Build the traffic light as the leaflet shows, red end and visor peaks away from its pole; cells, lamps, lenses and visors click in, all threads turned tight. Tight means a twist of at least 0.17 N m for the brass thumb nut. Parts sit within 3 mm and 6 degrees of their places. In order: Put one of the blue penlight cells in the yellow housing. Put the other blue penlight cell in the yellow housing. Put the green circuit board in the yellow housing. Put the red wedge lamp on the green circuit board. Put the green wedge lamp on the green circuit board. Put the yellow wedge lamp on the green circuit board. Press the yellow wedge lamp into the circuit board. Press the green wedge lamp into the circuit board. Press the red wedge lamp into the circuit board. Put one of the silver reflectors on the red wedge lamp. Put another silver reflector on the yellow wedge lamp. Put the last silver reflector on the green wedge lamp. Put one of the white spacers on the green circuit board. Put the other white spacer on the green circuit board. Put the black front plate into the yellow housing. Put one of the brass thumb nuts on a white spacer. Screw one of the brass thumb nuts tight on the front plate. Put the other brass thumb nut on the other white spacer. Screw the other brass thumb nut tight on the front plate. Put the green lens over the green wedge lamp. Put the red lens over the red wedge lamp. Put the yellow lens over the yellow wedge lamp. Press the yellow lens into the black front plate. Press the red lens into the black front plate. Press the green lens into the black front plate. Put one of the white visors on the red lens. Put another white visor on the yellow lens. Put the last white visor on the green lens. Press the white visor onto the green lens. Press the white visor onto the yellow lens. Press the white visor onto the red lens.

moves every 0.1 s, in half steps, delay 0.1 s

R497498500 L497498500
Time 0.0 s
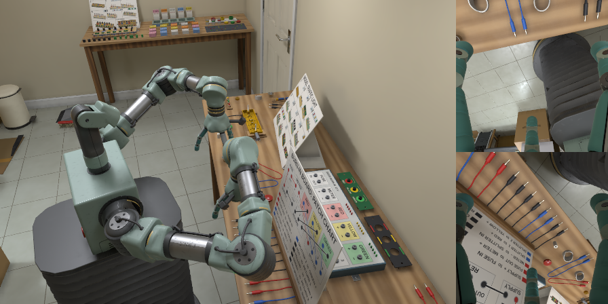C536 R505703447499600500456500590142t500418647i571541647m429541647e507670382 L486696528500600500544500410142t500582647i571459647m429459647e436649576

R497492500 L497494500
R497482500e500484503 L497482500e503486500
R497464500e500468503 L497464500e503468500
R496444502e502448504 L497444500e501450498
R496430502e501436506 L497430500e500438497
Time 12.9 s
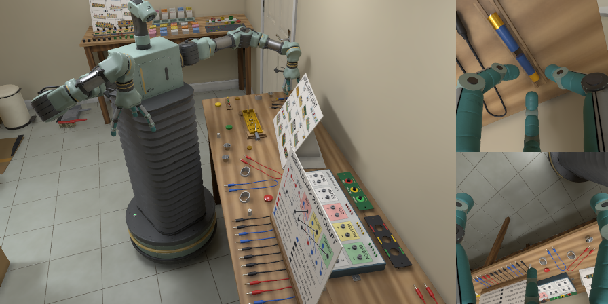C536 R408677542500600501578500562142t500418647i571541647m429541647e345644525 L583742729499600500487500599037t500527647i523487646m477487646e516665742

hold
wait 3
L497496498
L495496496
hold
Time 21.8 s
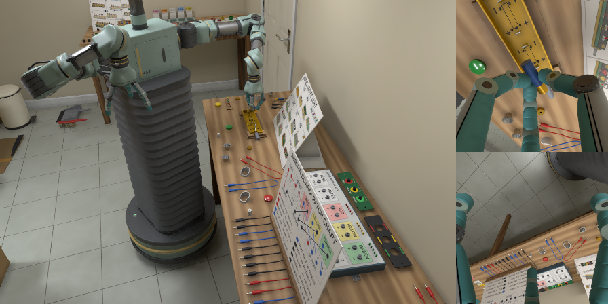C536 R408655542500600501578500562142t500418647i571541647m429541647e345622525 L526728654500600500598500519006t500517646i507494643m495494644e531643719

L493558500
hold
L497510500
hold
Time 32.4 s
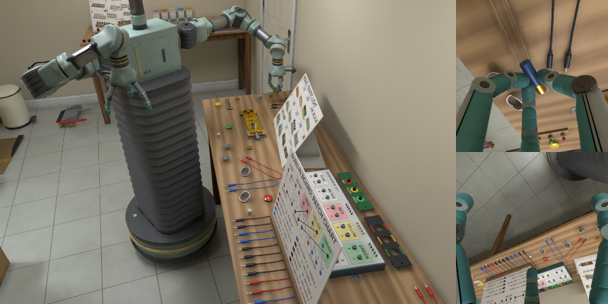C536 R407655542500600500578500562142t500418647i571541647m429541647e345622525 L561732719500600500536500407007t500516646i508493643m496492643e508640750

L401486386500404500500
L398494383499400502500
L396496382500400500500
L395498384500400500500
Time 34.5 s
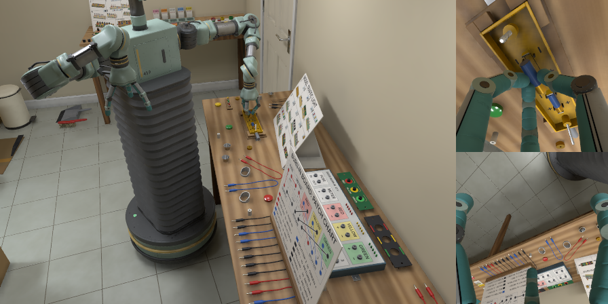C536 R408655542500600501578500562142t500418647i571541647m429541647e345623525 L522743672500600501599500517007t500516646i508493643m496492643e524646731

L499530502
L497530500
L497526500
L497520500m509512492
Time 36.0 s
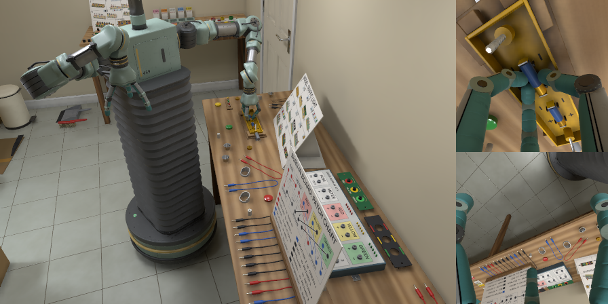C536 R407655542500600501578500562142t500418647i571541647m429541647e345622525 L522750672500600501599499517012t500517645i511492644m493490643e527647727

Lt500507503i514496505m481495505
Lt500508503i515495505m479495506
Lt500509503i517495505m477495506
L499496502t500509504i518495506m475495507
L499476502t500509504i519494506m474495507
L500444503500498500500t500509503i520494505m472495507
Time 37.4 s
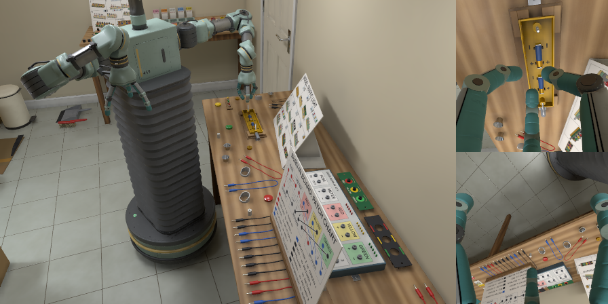C536 R407655542500600501578500562142t500418647i571541647m429541647e345622525 L518721676500600500581500559027t500522647i519489647m481489647e515643743

L474522523498420499500
L482528517500446500500
L488522509
hold
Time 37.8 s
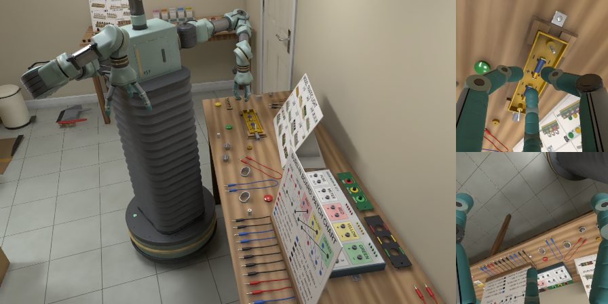C536 R408655542500600501578500562142t500418647i571541647m429541647e345622525 L515724680500600500550500587026t500521647i518489647m481489647e512643747

hold
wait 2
Li501500500
Lt500509503i508496503m493496503
Lt500528506i525486505m476486505
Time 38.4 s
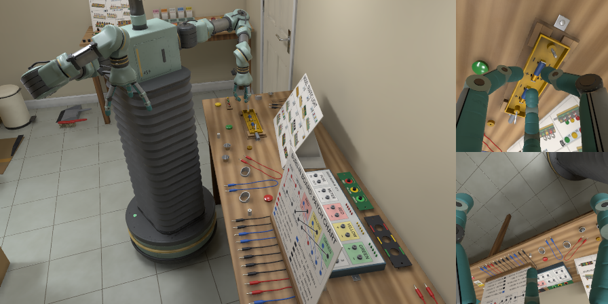C536 R408655542500600501578500562142t500418647i571541647m429541647e345622525 L514725680500600500547500588027t500521647i518489647m481489647e512644746

Lt500544503i541476502m459476502
Lt500549497i543475497m456475497
Lt500534494i531482494m469482494
Lt500518495
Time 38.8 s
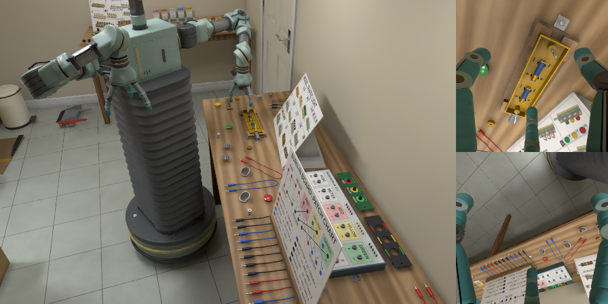C536 R408655542500600501578500562142t500418647i571541647m429541647e345622525 L514725680500600500547500588126t500572650i561465650m438464650e512644746

hold
Li502499499
Lt500499500
Lt500494500i496502500m504502500
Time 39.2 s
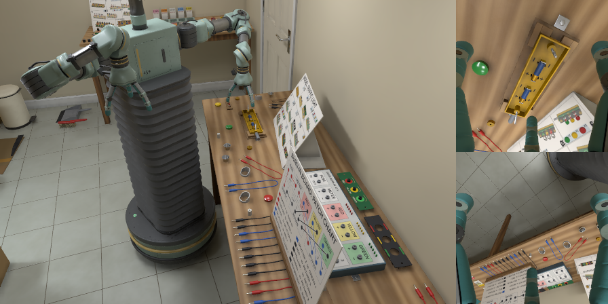C536 R408655542500600501578500562142t500418647i571541647m429541647e345622525 L514725680500600500547500588142t500583646i571459647m429459646e512644746

Lt500487500i489506500m511506500
L499496502t500488500m511506500
Lt500491500i490505500m510506500
Lt500494500i490506500m510506500
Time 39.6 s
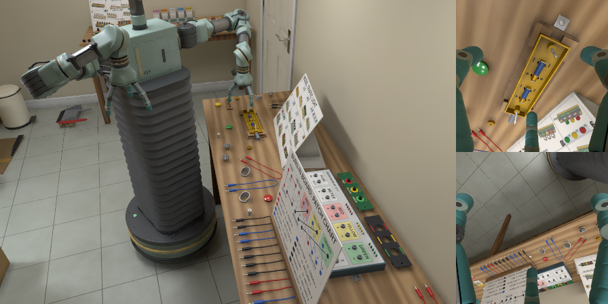C536 R408655542500600501578500562142t500418647i571541647m429541647e345622525 L514725680500600500547500588123t500570647i561465647m440465647e512644746

Lt500495500i490506500m510506500
L497496500t500495500i490506500m510506500
Lt500494500i490506500m510506500
Lt500492500i490506500m510506500
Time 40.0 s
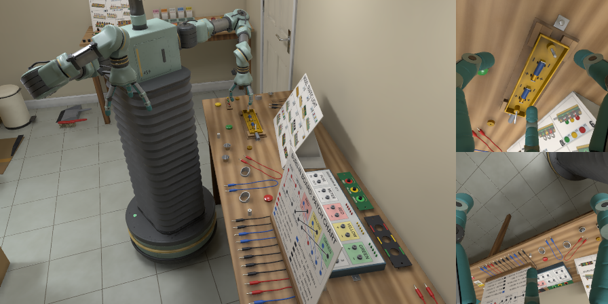C536 R408655542500600501578500562142t500418647i571541647m429541647e345622525 L514725680500600500547500588100t500563647i549472647m452472647e512643747

Lt500491500i490506499m510506498
Lt500491500i490506494m510506494
Lt500491500i490506490m510506490
Lt500492499i489506487m511506488
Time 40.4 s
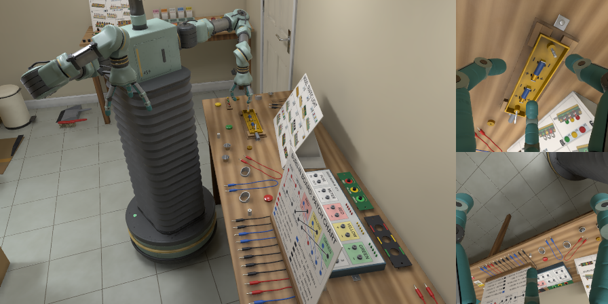C536 R408655542500600501578500562142t500418647i571541647m429541647e345622525 L514725680500600500547500588072t500552647i535480643m465480643e512643746

Lt500489494i490506492m510506492 B505498498
Lt500488490i491505496m509505496 B514493495
Lt500488488i493504499m507504499 B525486491
Lt500488491 B535480488
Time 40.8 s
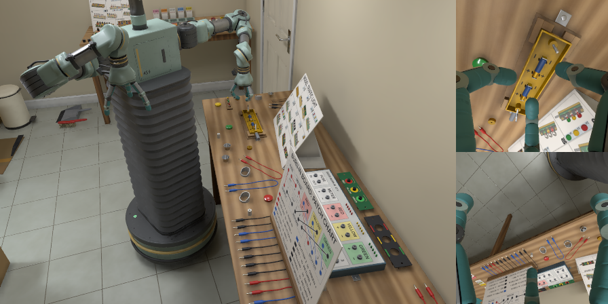C536 R407654540500600500579500562142t500418647i571541647m429541647e345622523 L515725677500600500547500588044t500537639i523487633m477487633e513643743

Lt500491495 B544476485
Lt500493499 B551473482
Lt500495500 B555470480
Lt500506503i498501499m502501499 B557469480
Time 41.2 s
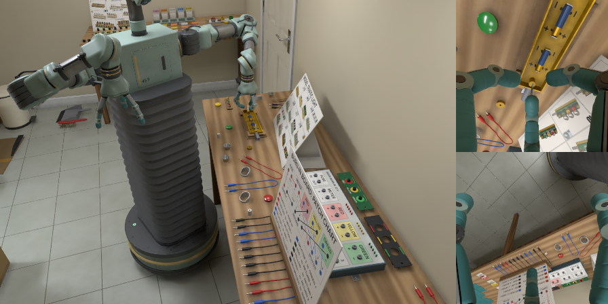C536 R406655518500600501581500558142t500418647i571541647m429541647e342623507 L520725650500600500551500586032t500526633i520488633m480489633e520643720

Lt500498500i500500499m500500499 B556469480
Li501500500m499500500 B552472481
L496496505498500499500i501500500 B546475483
B539479487
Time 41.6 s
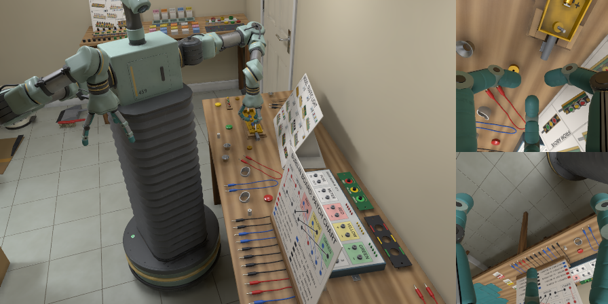C536 R403655493500600501584500554142t500418647i571541647m429541647e339622485 L523725618500600501556500583030t500524633i520489632m480489632e527643689

B530484490
B519490493
B508496496
L501500508 B507498498
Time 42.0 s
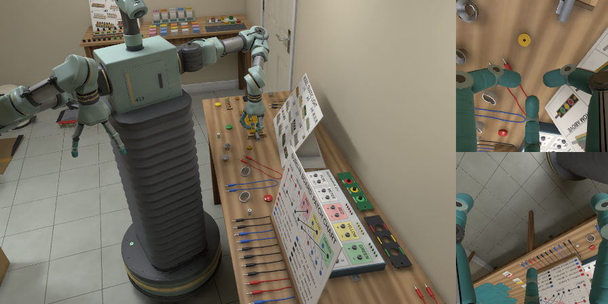C536 R400655480500600501586500551142t500418647i571541647m429541647e336622473 L524724602500600500558500581030t500523633i520489632m480489633e530643671

B514497496
B525495492
B535493488
B545491486
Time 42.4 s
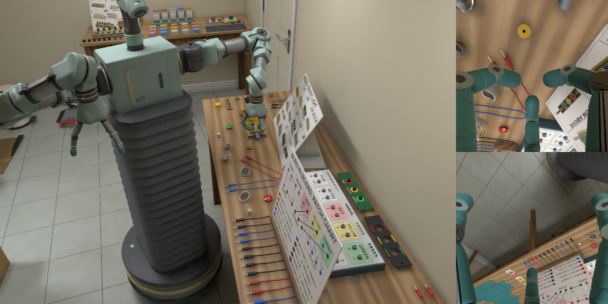C536 R400654477500600500587500550142t500418647i571541647m429541647e336622469 L527725597500600499559501581030t500523633i520489632m480489633e533643664

B552489484
B556489482
B557488481
B557488481
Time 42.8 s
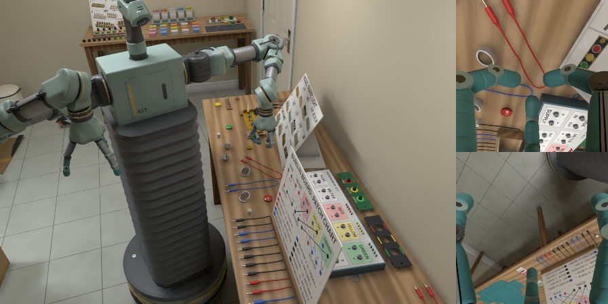C536 R403655454500600501589500546142t500418647i571541647m429541647e338623453 L534725569500600500563500578030t500523633i520489632m480489633e543644639

B555489482
B551490484
B545491486
B538492488
